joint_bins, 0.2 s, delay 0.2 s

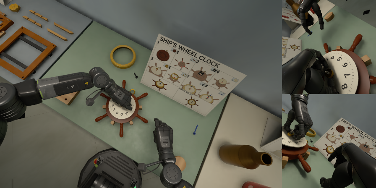R joints 58 43 -97 107 -18 -35 95, 477 -49 96, 37 32 -87, 77 42 48, 30, tips 14 16 125, 15 77 125, 6 43 74, -10 40 66, -22 39 59. L joints 66 37 -86 72 -69 55 111, 492 146 63, -1 -1 -100, -2 100 -1, 16, tips 17 -25 107, 17 -69 108, 6 -44 74, -10 -40 66, -21 -39 59. Torso joints 378. Base. Camera 361 9 788, 30 11 -95, 50 -86 6

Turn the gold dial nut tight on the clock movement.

128 128 128 128 128 128 128 78 128 128 128 128 128 128 128 128 128 128 128 128 128 128 128 128 128 128 128 128 128 128 20 128 128 128 129 130 128 128 128 128 128 128 128 128 128 128 128 128 128 128
